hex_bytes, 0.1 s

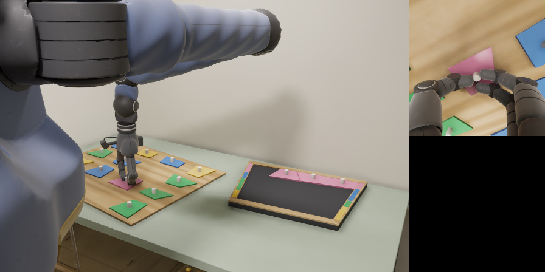R -254 585 1219, -4 100 3, -36 -4 93, 6, tips 0 -17 158, 15 14 160, -15 9 160. Base. Camera 600, 0 33 94, 100 0 0

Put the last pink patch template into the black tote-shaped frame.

8008007FB800800800FFF8008107F18007F07F38007EF7F8800800800
